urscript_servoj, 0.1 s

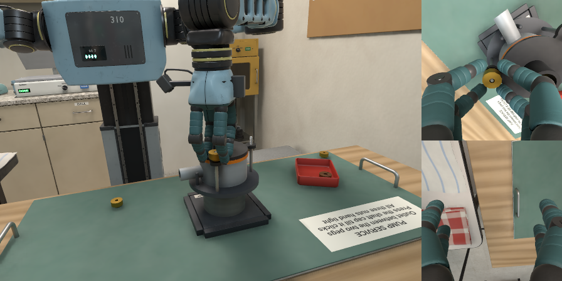R joints 111 54 -102 103 -77 92 138, 471 -234 243, 0 0 -100, 0 100 0, 112, tips 19 -66 131, 19 66 131, -19 66 131, -19 -66 131. L joints 92 40 -94 80 -88 87 -167, 554 219 157, 0 0 -100, -90 44 0, 12, tips 18 14 131, 19 -14 131, -19 -14 131, -19 14 131. Torso joints 746. Base. Camera 966 146 322, -93 15 -33, 17 98 -4
servoj([1.9403, 0.9402, -1.7784, 1.7963, -1.3414, 1.6141, 2.4093]) # right
rq_move(0) # right
set_thumb([0.019, -0.066, 0.131]) # right
set_index([0.019, 0.066, 0.131]) # right
set_middle([-0.019, 0.066, 0.131]) # right
set_ring([-0.019, -0.066, 0.131]) # right
servoj([1.6118, 0.6976, -1.6474, 1.3894, -1.5316, 1.5252, -2.9067]) # left
rq_move(228) # left
set_thumb([0.018, 0.014, 0.131]) # left
set_index([0.019, -0.014, 0.131]) # left
set_middle([-0.019, -0.014, 0.131]) # left
set_ring([-0.019, 0.014, 0.131]) # left
set_torso([0.746])
set_base([0.000, 0.000, 0.0000])

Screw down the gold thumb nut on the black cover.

servoj([1.9410, 0.9400, -1.7780, 1.7962, -1.3409, 1.6149, 2.4093]) # right
servoj([1.6159, 0.6965, -1.6524, 1.3873, -1.5276, 1.5239, -2.8075]) # left
set_thumb([0.018, 0.014, 0.132]) # left
set_middle([-0.019, -0.014, 0.132]) # left
set_ring([-0.019, 0.015, 0.131]) # left
set_base([0.000, 0.000, -0.0005])
